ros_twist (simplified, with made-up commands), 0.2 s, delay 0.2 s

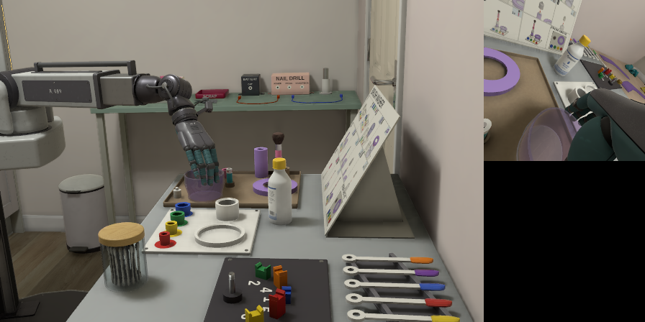R 570 -425 65, 0 0 -100, 38 -93 0, 93, tips 15 -10 121, 21 102 120, 4 100 123, -12 100 120, -29 99 100. Base. Camera 495 -1719 466, 13 95 -28, 99 -14 -4

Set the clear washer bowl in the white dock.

twist: {linear: {x: 0.000, y: 0.000, z: 0.000}, angular: {x: 0.00, y: 0.00, z: 0.00}}
gripper: {position: 0.080}
thumb: {thumb_x: -0.001, thumb_y: 0.072, thumb_z: 0.013}
index: {index_x: -0.005, index_y: -0.035, index_z: 0.009}
middle: {middle_x: 0.000, middle_y: -0.002, middle_z: 0.004}
ring: {ring_x: 0.000, ring_y: 0.000, ring_z: 0.000}
little: {little_x: 0.000, little_y: 0.000, little_z: 0.000}
cmd_vel: {linear: {x: 0.000, y: 0.000}, angular: {z: 0.00}}
